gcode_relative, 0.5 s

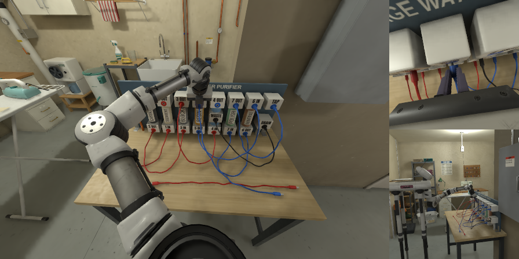R 845 6 253, 42 -1 -91, -1 -100 0, 13. Base. Camera 254 4 596, 76 3 -65, 5 -100 0

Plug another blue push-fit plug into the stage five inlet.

G91 G1 X9.4 Y0.2 Z-0.9 A-0.3 B-1.2 C-0.1 S0.2
